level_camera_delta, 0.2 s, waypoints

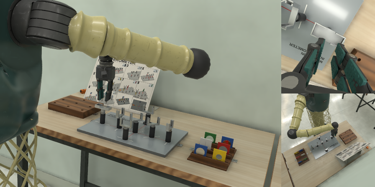R -136 456 1484, 1 100 0, -96 1 27, 26. Base. Camera 590, 2 28 96, 100 -9 0

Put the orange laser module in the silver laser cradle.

R499500501500500500500 B500500563
